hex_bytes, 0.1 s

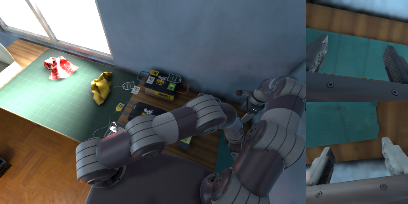R 511 747 396, -3 100 -9, 37 9 93, 80. L 417 741 197, 46 86 -20, -37 -1 -93, 94. Base. Camera 829, 0 84 54, 100 0 0

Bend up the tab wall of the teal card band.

80580986580080080025B7C9802858800800800000800800800
